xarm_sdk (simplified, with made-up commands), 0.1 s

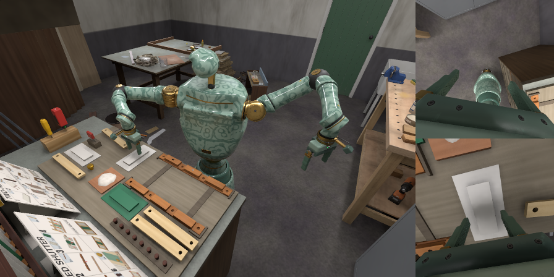R 349 -354 78, 0 0 -100, -25 -97 0, 69. L 282 537 218, 0 0 -100, 70 -71 0, 110. Base. Camera 1039 313 827, -75 -26 -61, -34 94 1
right.set_servo_cartesian([349.2, -353.9, 77.6, -179.7, -0.1, -14.6])
right.set_gripper_position(533)
left.set_servo_cartesian([282.2, 537.2, 217.8, 179.8, -0.1, 44.6])
left.set_gripper_position(850)
base.move(0.0, 0.0, 0.0)

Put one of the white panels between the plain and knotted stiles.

right.set_servo_cartesian([349.3, -355.1, 76.5, -179.9, -0.1, -14.3])
left.set_servo_cartesian([282.5, 537.4, 217.7, 179.8, -0.1, 44.6])
base.move(0.1, 0.0, 0.0)
